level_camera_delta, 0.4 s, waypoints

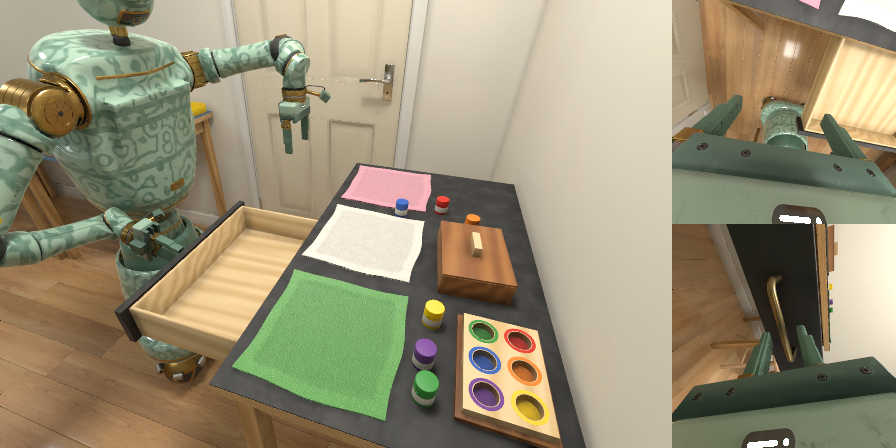R -423 572 687, 91 26 -32, 24 -97 -8, 35. L -111 346 938, 0 100 0, -30 0 -95, 110. Base. Camera 1298, 1 56 83, 100 -1 0

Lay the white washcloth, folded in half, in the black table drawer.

R470492510500500500500 L500500500 B500500500
